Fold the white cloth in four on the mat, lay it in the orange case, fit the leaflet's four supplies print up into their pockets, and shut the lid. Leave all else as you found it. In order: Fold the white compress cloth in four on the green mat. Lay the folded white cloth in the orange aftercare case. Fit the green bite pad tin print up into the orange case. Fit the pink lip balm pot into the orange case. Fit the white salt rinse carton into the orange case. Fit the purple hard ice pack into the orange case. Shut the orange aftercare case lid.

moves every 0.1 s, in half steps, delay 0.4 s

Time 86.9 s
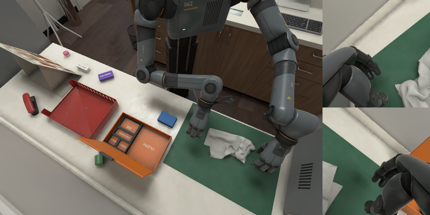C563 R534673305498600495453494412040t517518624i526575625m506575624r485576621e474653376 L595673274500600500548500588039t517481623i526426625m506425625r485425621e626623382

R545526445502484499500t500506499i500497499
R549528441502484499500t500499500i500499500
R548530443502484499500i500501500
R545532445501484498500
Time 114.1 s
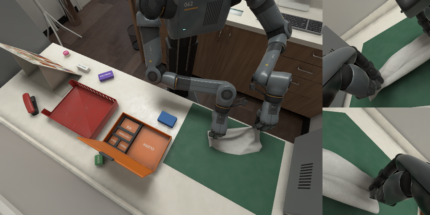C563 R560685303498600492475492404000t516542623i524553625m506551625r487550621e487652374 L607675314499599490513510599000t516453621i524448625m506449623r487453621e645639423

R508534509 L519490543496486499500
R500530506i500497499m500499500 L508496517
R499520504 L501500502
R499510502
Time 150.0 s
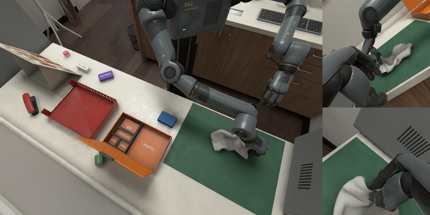C563 R594687286500600500588500452000t517538622i524553625m506555625r487547621e507629356 L616662339489597478544525586036t517479623i526427625m506427625r485427621e661612454

L499498502
hold
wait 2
R500508500t504530486i498478490m500488494r500502500
R500514500t502519493i499488494m500494496r500505501
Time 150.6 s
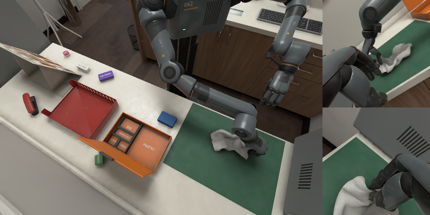C563 R594687286500600500588500452000t517538622i524553625m506555625r487547621e506629356 L615662339489597478544525586036t517479623i526427625m506427625r485427621e661611454

R500512500t500500499i501507500m500505499r499513501
R500506500t500488501i501515499m500512499r498517501
Rt500480501i502520500m500515499r498520501
R499498502t500480501i502518499m500516500r499512499
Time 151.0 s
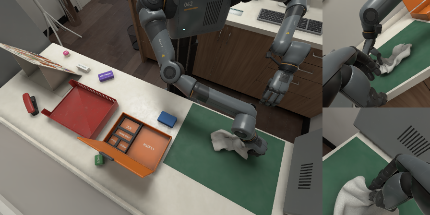C563 R594688286500600500588500452000t517537623i524553626m506555625r487548621e507629356 L615662339489597478544525586036t517479623i526427625m506427625r485427621e661611454

R496478501500504500500t500491500i501509499m500509500r499508499
R492456500500510500500i500501499m500503500
R479444502500524500500t500502500i500499500m500499500
R462444508500538500500i500499501r500501500
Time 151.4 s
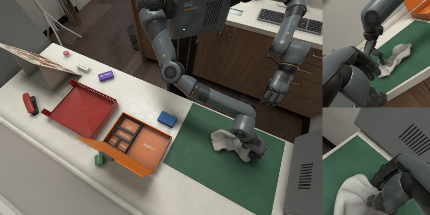C563 R594689286500600500588500452026t517525623i525569625m506568624r486568622e507629356 L615662339489597478544525586036t517479623i526427625m506427625r485427621e661611454

R446458513500552500500
R437476517500560500500
R432490518502562501500e455536524
R432496518502562501500
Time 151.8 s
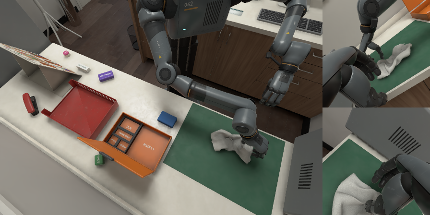C563 R591680286500600499581500441036t517520623i526573624m506573624r485572621e502631356 L615662339489597478544525586036t517479623i526427625m506427625r485427621e661611454

R432500518502562501500
R432502520502562501500
R432504520502564501500
R434508520502562501500
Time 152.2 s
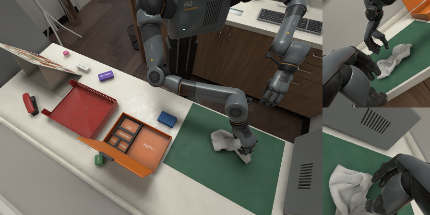C563 R577675290500600499548499412035t517521623i526573625m506572624r485573621e491639360 L615662339489597478544525586036t517479623i526427625m506427625r485427621e661611454

R441510518501556502500
R450508514501546502500
R471506508501526502500
R491504503499508502500
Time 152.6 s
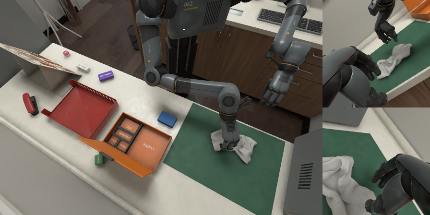C563 R563675294501600500504500400035t517521623i526573625m506572624r485573621e487646366 L615662339489597478544525586036t517479623i526427625m506427625r485427621e661611454

hold
hold
R500518494502502501500
R500534485502504501500e503496497
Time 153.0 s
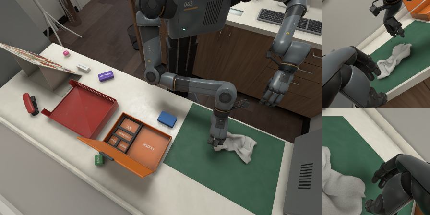C563 R554677297500600499477499403035t517521623i526573625m506572624r485573621e486650371 L615662339489597478544525586036t517479623i526427625m506427625r485427621e661611454

R500546479500506500500e506496495
R498548479500506500500e507498498
R500544485500506500500
R502536494
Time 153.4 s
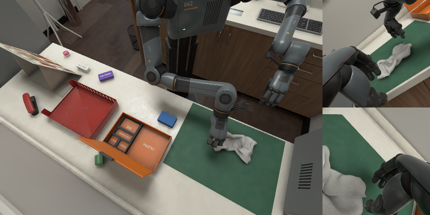C563 R554679296500600500476500403035t517521623i526573625m506572624r485573621e487650371 L615662340489597478544525586036t517479623i526427625m506427625r485427621e661611454

R501530498
R498524499
R498514499
hold
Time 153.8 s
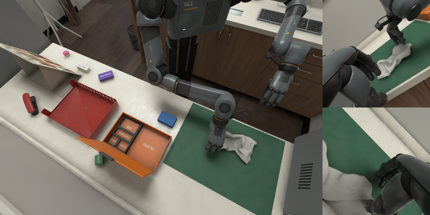C563 R554689292499600500472500404035t517521623i526573625m506572624r485573621e489649370 L615662339489597478544525586036t517479623i526427625m506427625r485427621e661611454

hold
Rt500502500i500496499m500498500r500498500
Rt500505499m500499500r501494500
Rt501517496i499489497m500496499
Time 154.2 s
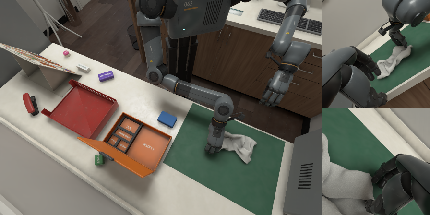C563 R554693292500600500471499404035t517521623i526573625m506572624r485573621e489650371 L615662339489597478544525586036t517479623i526427625m506427625r485427621e661611454

R500500500t502527492i499485496m500493498
Rt503529489i499483495m500491497r500497500
Rt503523491i499486496m500491498r500496500
Ri499488497m500492499r500495500
Rt502515494i499486496r500495500
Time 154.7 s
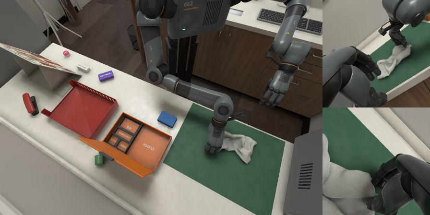C563 R554693292500600500471499404020t518531621i525565623m506570624r486567621e489650371 L615662339489597478544525586036t517479623i526427625m506427625r485427621e661611454

Rt502516492i499484494m500494499r500495500
Rt503518491i499482493m500495499r500495500
Rt503518491m500495499r500496500
Ri498481493r500497500
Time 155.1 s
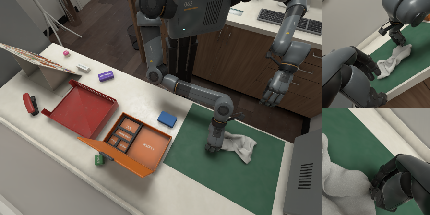C563 R554693292500600500471499404000t518546618i525560623m506559621r486563621e489650371 L615662339489597478544525586036t517479623i526427625m506427625r485427621e661611454

Rt504518491i498480492m500496499r500497500
Rt504519491i498479492m500496499r500497500
R499498502t504519490m500495499
R498486501t504520489i498478491r500498500
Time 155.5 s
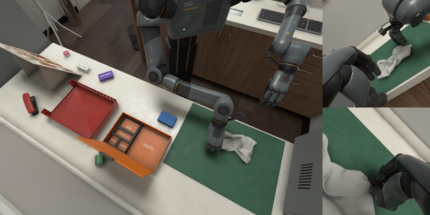C563 R554693292500600500471499404000t517548618i525560624m506555621r486557621e489650371 L615662339489597478544525586036t517479623i526427625m506427625r485427621e661611454

R495472503t504521489i498477491m500494498r500498500
R493464502r500498500
R493464504i498477490r500498500
R493466504t505522488i498476489m500493497r500498500
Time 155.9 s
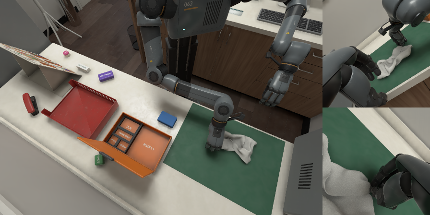C563 R554693292500600500472499404000t517548618i525559625m506554622r487554621e489650371 L615662339489597478544525586036t517479623i526427625m506427625r485427621e661611454

R495468503r500498500
R498480501
hold
Ri498475489m500493497
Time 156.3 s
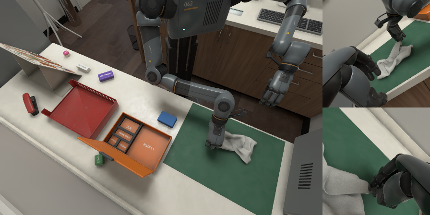C563 R553685293500600499472499404000t516549619i525559625m506553622r487552621e488649371 L615662339489597478544525586036t517479623i526427625m506427625r485427621e661611454

hold
hold
Rt505523487r500499500
R498496499m500493497
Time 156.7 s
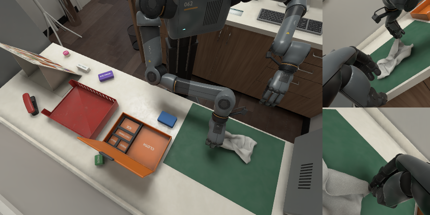C563 R552682293500600500472499404000t516549619i525559625m506553623r487551621e487649370 L615662339489597478544525586036t517479623i526427625m506427625r485427621e661611454

R489482501
R480466503i498475489e481496494
R472454504m500492496r500499500
R465446504t505524487
R461446505i498475488
R458448507
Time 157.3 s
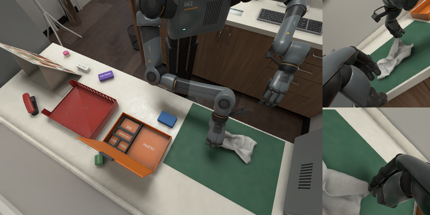C563 R551680293500600500472499404000t516549619i524558626m506552623r487550621e487649370 L615662339489597478544525586036t517479623i526427625m506427625r485427621e661611454

R454456507t505524486i498474488
R448460508
R443462508
R443466510r500499500e460498507
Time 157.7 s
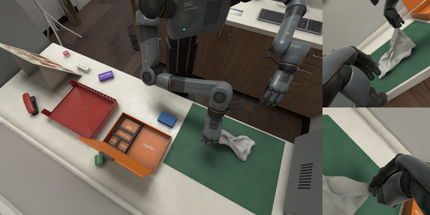C563 R545669294500600499472499404000t516549620i524558626m506552623r487549621e482648370 L615662339489597478544525586036t517479623i526427625m506427625r485427621e661611454

R452472509m500491496
R460476507
R478486504
hold
